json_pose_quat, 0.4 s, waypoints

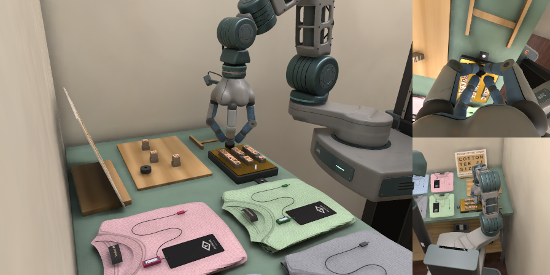R 441 -15 58, 0 0 -100, -97 26 0, 21, tips 0 -20 157, 21 0 157, 0 20 157, -19 0 157. Base. Camera 650 702 353, -18 -91 -37, -98 19 2
{"arm": {"position": [0.441, -0.015, 0.058], "rotation": [0.002, 0.610, -0.793, 0.001], "gripper": 0.021, "thumb": [0.000, -0.020, 0.157], "index": [0.021, 0.000, 0.157], "middle": [0.000, 0.020, 0.157], "ring": [-0.019, 0.000, 0.157]}, "base": [0.000, 0.000, 0.000]}

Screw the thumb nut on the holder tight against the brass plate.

{"arm": {"position": [0.442, -0.016, 0.056], "rotation": [0.002, 0.752, -0.659, 0.001], "gripper": 0.010, "thumb": [0.000, -0.015, 0.157], "index": [0.016, 0.000, 0.157], "middle": [0.000, 0.015, 0.157], "ring": [-0.014, 0.000, 0.157]}}
